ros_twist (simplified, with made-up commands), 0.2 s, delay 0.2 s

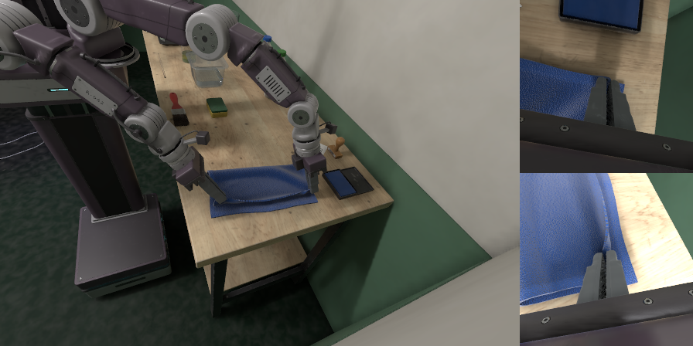R 404 394 36, 32 54 -78, 95 -18 27, 4. L 446 672 35, 24 30 -92, 97 -13 21, 4. Camera 781 271 574, -58 36 -73, 37 92 15

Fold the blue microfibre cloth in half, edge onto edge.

right_twist: {linear: {x: 0.000, y: 0.000, z: 0.003}, angular: {x: 0.00, y: 0.00, z: 0.00}}
right_gripper: {position: 0.006}
left_twist: {linear: {x: -0.003, y: 0.003, z: 0.001}, angular: {x: 0.00, y: 0.00, z: 0.00}}
left_gripper: {position: 0.002}
